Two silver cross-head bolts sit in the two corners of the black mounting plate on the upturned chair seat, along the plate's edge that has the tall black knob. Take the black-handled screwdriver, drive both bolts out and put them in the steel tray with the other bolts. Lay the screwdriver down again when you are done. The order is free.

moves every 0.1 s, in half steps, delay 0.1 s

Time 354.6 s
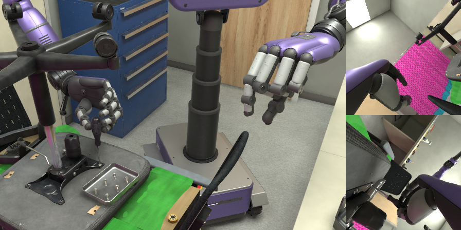C531 R434675522512505401599502512026t524559716i537611720m507611720r478604712l452608691e341561621 L553615451466583456573553544020t526451718i536385719m503424630r482429616l463431605e665554599

Re503520496 Le478546488
Re503520496 Le478546488
Re505520497 Lr501500500e478546488
Re505520497 Le478546488
Re505520497 L498500502e478546488
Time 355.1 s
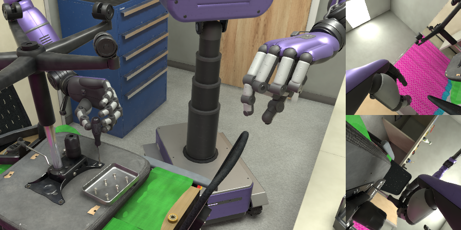C531 R434675522512505401599502512026t524559716i537611720m507611720r478604712l452608691e343560620 L553615451466583456573553544020t526451718i536385719m503424630r483429616l463431605e665557599

Re503522496 Le480544487
R499506504e501522496 Le480540487
Re501522496 Le480538487
Re500522498 Lr499500500e480542487
Re500522498 Le480540487
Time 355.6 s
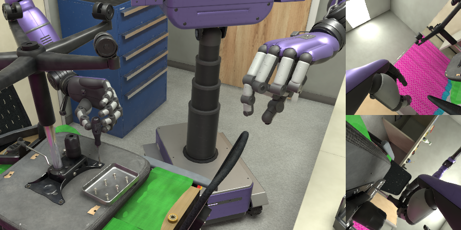C531 R434675522513504401599502513026t524559716i537611720m507611720r478604712l452608691e345559619 L553615451466583456573553544020t526451718i536385719m503424630r483429616l463431605e665560599

L500498502
R499506504e496522497 L497498504e480536487
Le480536487
L499502504
hold
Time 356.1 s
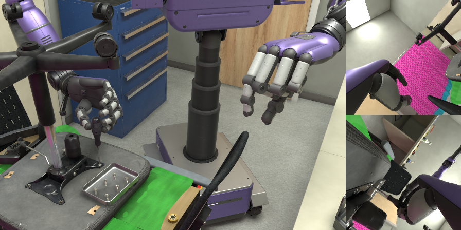C531 R434675522513504401599502513026t524559716i537611720m507611720r478604712l452608691e346559619 L553616451466583456573553544020t526451718i536385719m503424630r482429616l463431605e665560599

hold
hold
Lr501500500
L498498502
R499504504e498518500 L497494504e480534487
Re500516498 Le480536487
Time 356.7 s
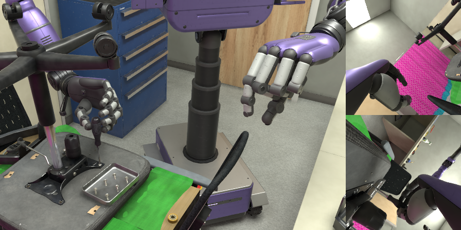C531 R434675522512504401599502513026t524559716i537611720m507611720r478604712l452608691e346559619 L553615451466583456573553544020t526451718i536385719m503424630r483429616l463431605e665560599

Re505516497 L499498504e480540487
Re507516497 Lr499500500e480542487
Rt512527491m500491497e507516497 Le480546487
Re509516497 Le482546487
Re509516495 Le482544487
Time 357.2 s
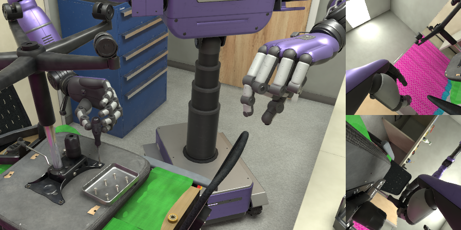C531 R434675522512505401599502513026t524559716i537611720m507611720r478604712l452608691e349557619 L553615451466583456572553544020t526451718i536385719m503424630r482429616l463431605e665563600

Re511516496 Le480548485
R500504502e509516495 Le482546485
Re509518495 L499500504e482546485
Re505520495 L498496502e482544485
R499506504e501522494 Le482542483
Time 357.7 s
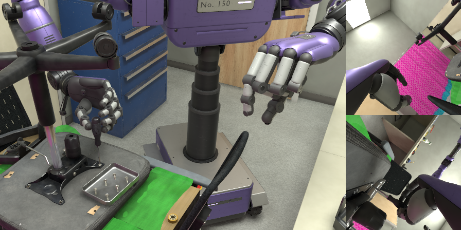C531 R434675522513505401599502513026t525559716i537611720m507611720r478604712l452608691e354556619 L553616451466583456573553544020t526451718i536385719m503424630r482429616l463431605e665567600

Re497522493 L498498502
L499500504
hold
hold
hold
hold
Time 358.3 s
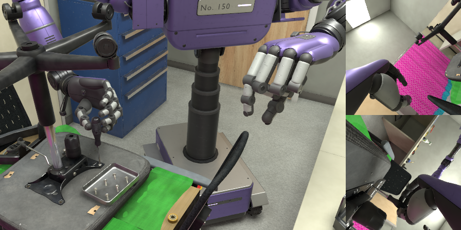C531 R434675522513504401599502513026t525559716i537611720m507611720r478604712l452608691e354556619 L553615451466583456573553544020t526451718i536385719m503424630r482429616l463431605e665568600

E490488
E467462
E437429
E410399
E394382
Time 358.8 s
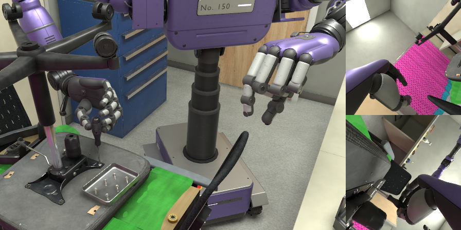C531 R434675522513504401599502513026t525559716i537611720m507611720r478604712l452608691e354556619 L553616451466583456573553544020t526451718i536385719m503424630r482429616l463431605e665568600

E395382
E412401
E442435
hold
hold
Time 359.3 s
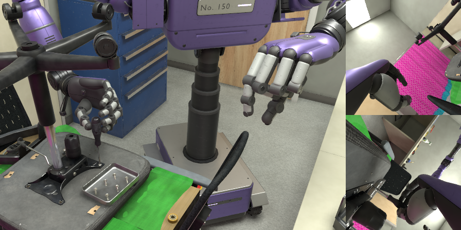C531 R434675522513504401599502513026t525559716i537611720m507611720r478604712l452608691e354556619 L553616451466583456573553544020t526451718i536385719m503424630r482429616l463431605e665568600

hold
hold
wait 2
L487494509502498504500t500498499i499495500m500500501
L473488517504498507500i499498500
L460484526506498511500t500499500i499498500
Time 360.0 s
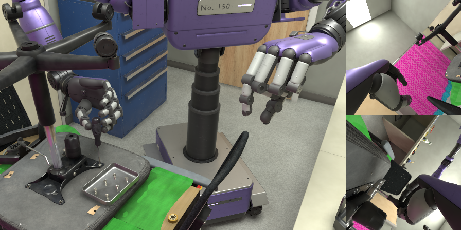C531 R435675522513504401599502513026t525559716i537611720m507611720r478604712l452608691e354556619 L551615452464583457571554546020t527449717i536382719m503424630r482429616l463431605e665567600

L449480532508496514500i499494500
L436482541509494518500t500494499i499501499m500500498r500500498l500500498
L423486550514494522500t500499500i499497500m499500500r501500500l500500499
L417498558518494525500t500501500i499505500
L421510556520494525500r500500501l501500501
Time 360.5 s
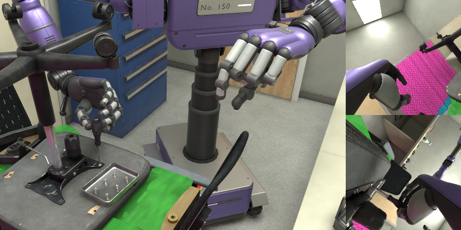C531 R434675522512504401599502513026t525559716i537611720m507611720r478604712l452608691e354556619 L532612464451580464557560556019t527448717i536379719m503424629r483430615l462431604e663562602

L426524553523494526500i499505500
L428534552525494525500i499506500m500499501
L430544551527496524500
L432550547527498522500t500493499i499502499m500499500r500500499l500500499
L436558545527498522500t501481496i501513496m500499496r500500495l501500496
